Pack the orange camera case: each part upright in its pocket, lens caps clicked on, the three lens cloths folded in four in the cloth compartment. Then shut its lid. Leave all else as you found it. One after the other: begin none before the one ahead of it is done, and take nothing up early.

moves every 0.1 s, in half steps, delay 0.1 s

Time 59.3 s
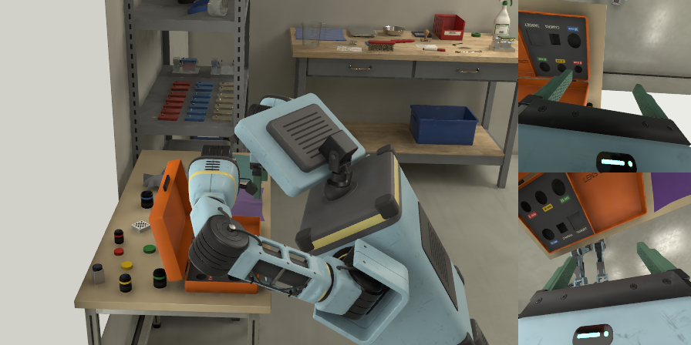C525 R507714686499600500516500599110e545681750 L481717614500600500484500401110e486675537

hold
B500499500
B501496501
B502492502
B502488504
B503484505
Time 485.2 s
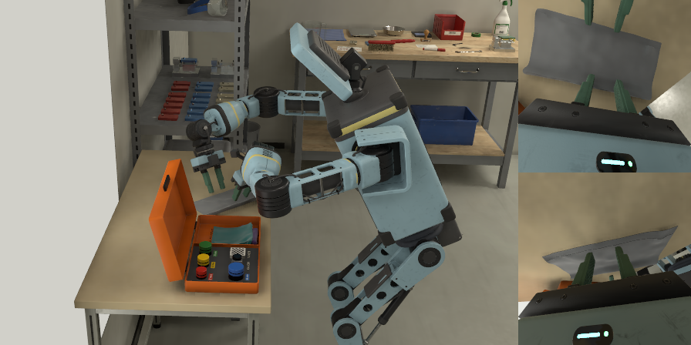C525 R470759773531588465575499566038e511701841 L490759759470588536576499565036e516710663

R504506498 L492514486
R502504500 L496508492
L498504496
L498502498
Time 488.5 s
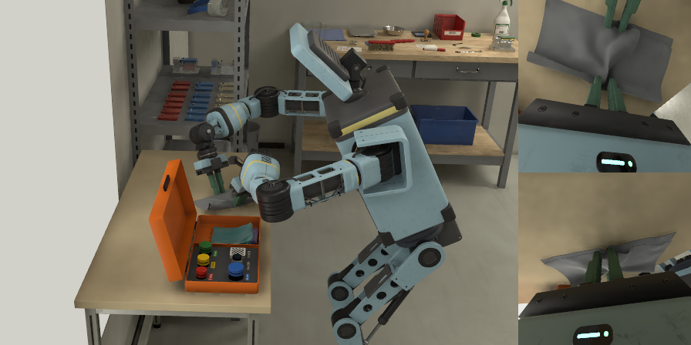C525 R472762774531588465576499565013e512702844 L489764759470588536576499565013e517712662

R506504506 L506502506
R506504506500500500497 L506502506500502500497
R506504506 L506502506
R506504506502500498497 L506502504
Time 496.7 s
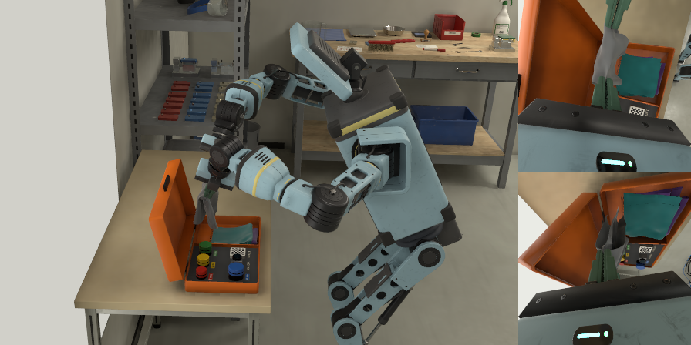C525 R467720711473584453595531500001e515671807 L468722689473584547595531500002e548698626

R494520500 L496518500
R494526500 L494528500
R498534500 L494536498
R502538500 L502536498
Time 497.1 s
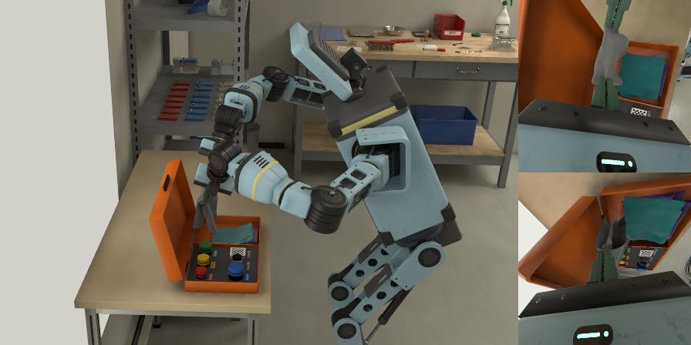C525 R466724711473584453595531500001e515673806 L467726689473584547595531500002e548699627

R516536501 L516534499
R530530501 L528528499
R534526501e504484508 L534526499
R534526499 L536526499e531496483
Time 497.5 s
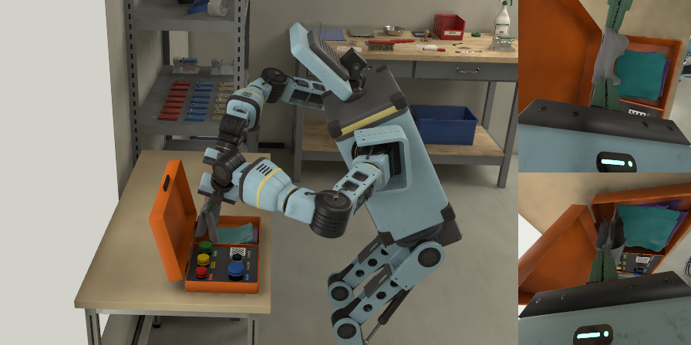C525 R470732712472584453595531500001e514674808 L471734689473584547595531500002e551701625

R536526499 L534528497
R536526499 L534526497500500502500
R534526501500500502500 L534526499
R536526501 L536526499
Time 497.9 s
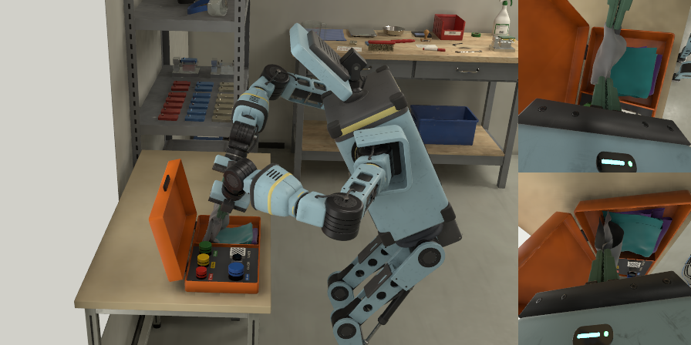C525 R478738711472584453595531499001e515672808 L479740689472584547595532500002e558701621

R536526501500500502500 L534526499500502502500
R534526499 L534526499
R532524499500500502500 L534526497498500502500
R532524501 L532526497
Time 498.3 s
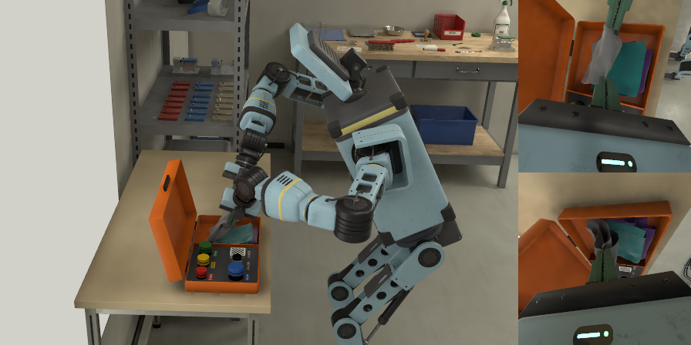C525 R485744711471583453594533499001e516669807 L486745689471583547594533499002e565702619

R532524501 L530524499500500502500
R528520499 L526520499
R524518501 L524518499
R522516501e500502496 L522516499
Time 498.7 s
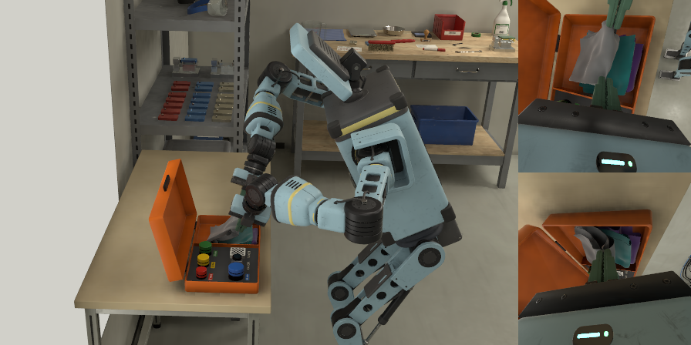C525 R491748711470583453594534499001e517668805 L492750689470583547594534499002e571701617

R520514499e496510500 L518514499
R516512499e494514504 L514512498
R510508500e496510502 L512510498
R506504500e498506500 L508504500
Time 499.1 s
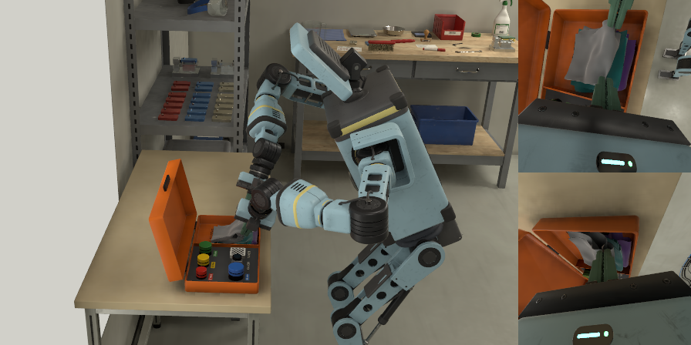C525 R495751711470583453594534499001e516670805 L496753688470583547594534499002e574701617

hold
L500500500
hold
hold
R502502502500500502500 L502502500
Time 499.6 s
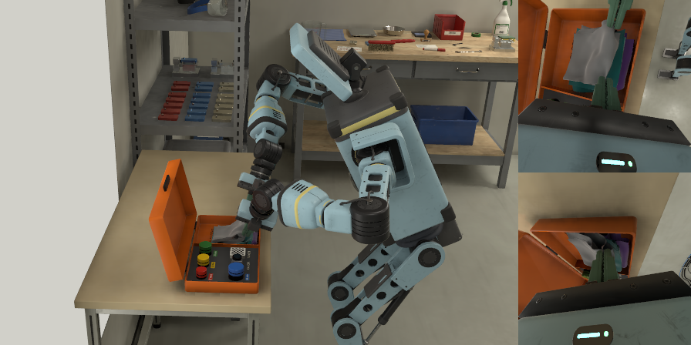C525 R496752711470583453594534499001e516671805 L497753689470583547594534499002e575701616

R504502502 L504502500500500502500
R506502500 L508502498
R508502500502500502500 L508502498500500502500
R508504500 L508502498
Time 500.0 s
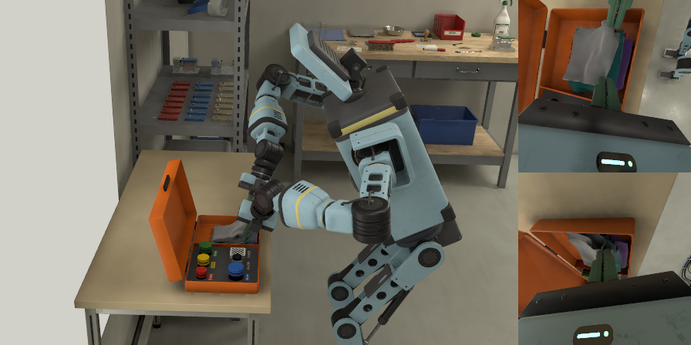C525 R496752711469583453594534499001e516671805 L498754689470583547594535499002e576700616

R506502500500500502500 L506502500498500502500
L502502500
R500500502
hold
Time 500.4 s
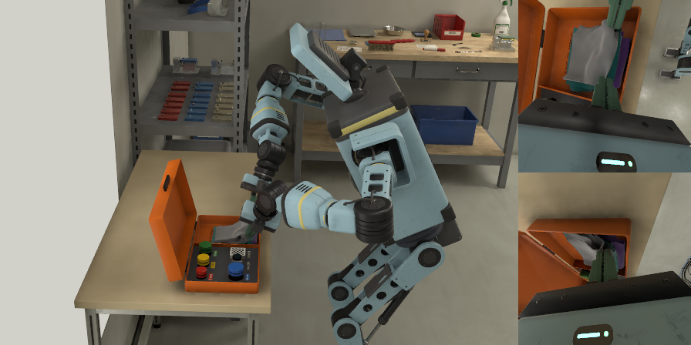C525 R498752711468583453593536500001e516670805 L499754688469583547593536499002e577700616

hold
R498500500500502500510 L498498500502500500510
R498498500500502500513 L498498500502500500513
R498498500 L498498500500500500500
R496496500500500500508 L496498500500500500507
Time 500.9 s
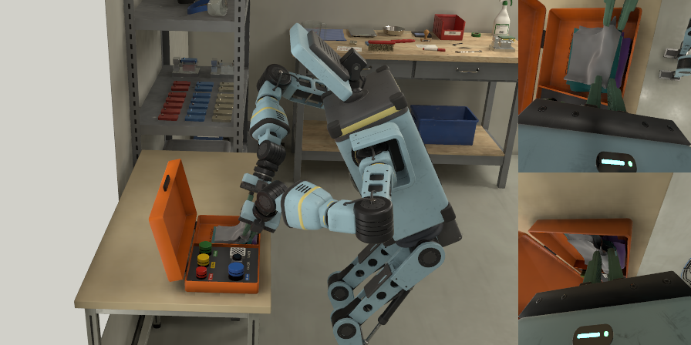C525 R497752711468583453593535499014e516670805 L498754688469582548593536499015e577700616

L496498500
R498498500 L498498500
R500496502 L500496498
R500494504 L500492496
